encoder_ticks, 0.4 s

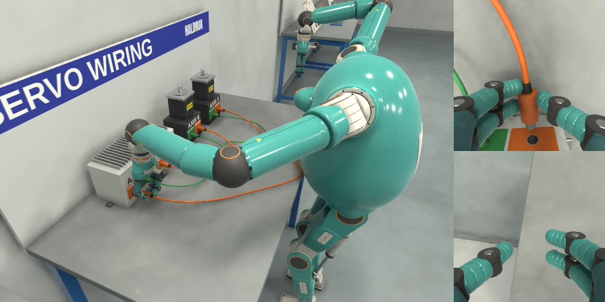R joints 66 127 -61 123 114 -77 -87, 269 -470 194, 0 0 -100, -23 97 0, 32, tips 0 -25 146, 12 24 147, -12 24 146. L joints 62 70 -50 75 84 -85 -81, 529 439 53, 6 -2 -100, 12 99 -1, 12, tips 0 14 145, 12 -14 146, -12 -15 147. Torso joints 480. Base. Camera 20 980 699, 33 -75 -57, -92 -40 0
2794,3492,1357,3451,3350,1167,1053,32,0,-25,146,12,24,147,-12,24,146,2755,2848,1484,2897,2998,1081,1128,12,0,14,145,12,-14,146,-12,-15,147,480,0,0,2048

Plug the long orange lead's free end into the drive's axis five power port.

2794,3491,1357,3451,3350,1167,1053,32,0,-25,146,12,24,147,-12,24,147,2754,2847,1484,2898,2993,1086,1130,0,0,-1,139,12,-3,142,-12,0,142,480,0,0,2048
